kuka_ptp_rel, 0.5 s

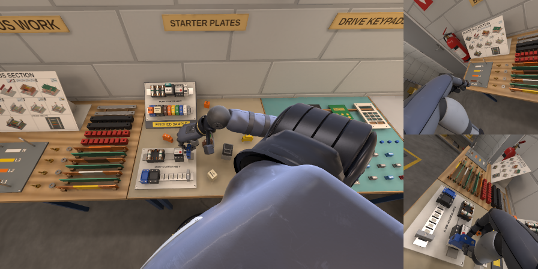R joints -15 51 -11 131 44 -59 -2, 360 -225 142, 0 0 -100, 78 63 0, 3, tips 16 34 124, 17 59 126, 7 45 62, -10 43 56, -22 42 51. L joints 43 60 -11 118 62 -101 30, 494 359 431, 0 0 -100, -100 0 0, 96, tips 15 12 123, 21 -106 124, 4 -106 125, -13 -107 122, -28 -104 102. Torso joints 910. Base. Head -44 57. Camera 100 -48 728, 39 -37 -84, -69 -72 0

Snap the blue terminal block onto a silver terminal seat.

R: PTP_REL {A1 3.81, A2 -10.01, A3 -14.73, A4 -2.86, A5 -12.36, A6 -0.62, A7 -3.04}
R: GRIP(0.0)
L: PTP_REL {A1 0.01, A2 -0.03, A3 -0.03, A4 0.11, A5 -0.04, A6 -0.05, A7 0.09}
